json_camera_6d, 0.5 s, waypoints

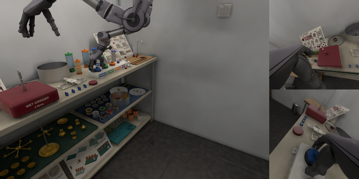R -279 -156 1239, 7 92 40, -76 30 -57, 70, tips 15 5 124, 24 88 125, 5 92 125, -11 41 64, -27 38 59. L -379 -232 682, 3 90 42, 100 -2 -4, 96, tips 15 12 123, 26 -105 124, 5 -106 125, -16 -106 122, -40 -102 103. Base. Camera 1252, -3 -91 -42
{"right": {"position": [-0.279, -0.156, 1.239], "rotation": [0.643, 0.262, -0.720, -0.763, 0.305, -0.570], "gripper": 0.070, "thumb": [0.015, 0.005, 0.124], "index": [0.024, 0.088, 0.125], "middle": [0.005, 0.092, 0.125], "ring": [-0.011, 0.041, 0.064], "little": [-0.027, 0.038, 0.059]}, "left": {"position": [-0.379, -0.232, 0.682], "rotation": [0.024, -0.425, 0.905, 0.999, -0.018, -0.036], "gripper": 0.096, "thumb": [0.015, 0.012, 0.123], "index": [0.026, -0.105, 0.124], "middle": [0.005, -0.106, 0.125], "ring": [-0.016, -0.106, 0.122], "little": [-0.040, -0.102, 0.103]}, "base": [0.000, 0.000, 0.000]}

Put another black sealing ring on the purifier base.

{"right": {"position": [-0.238, -0.219, 1.259], "rotation": [0.726, 0.259, -0.637, -0.687, 0.323, -0.651], "gripper": 0.069, "thumb": [0.015, 0.004, 0.124], "index": [0.024, 0.089, 0.125], "middle": [0.005, 0.089, 0.125], "ring": [-0.012, 0.040, 0.066], "little": [-0.027, 0.038, 0.059]}, "left": {"position": [-0.378, -0.232, 0.682], "rotation": [0.025, -0.425, 0.905, 0.999, -0.018, -0.036], "gripper": 0.096, "thumb": [0.015, 0.012, 0.123], "index": [0.026, -0.105, 0.124], "middle": [0.005, -0.106, 0.125], "ring": [-0.016, -0.106, 0.122], "little": [-0.040, -0.102, 0.103]}, "base": [0.000, 0.000, 0.000]}
